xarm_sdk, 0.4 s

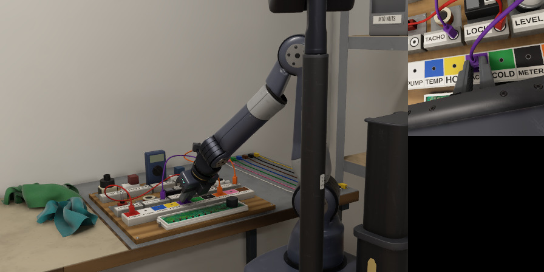R 422 162 56, 66 2 -75, 2 -100 0, 13. Base. Camera -724 911 547, 79 -57 -22, -59 -81 -3
arm.set_servo_cartesian([422.3, 162.2, 56.0, -179.9, -41.3, 1.4])
arm.set_gripper_position(99)
base.move(0.0, 0.0, 0.0)

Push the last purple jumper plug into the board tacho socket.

arm.set_servo_cartesian([422.8, 161.9, 55.8, -180.2, -40.0, 1.5])
arm.set_gripper_position(176)
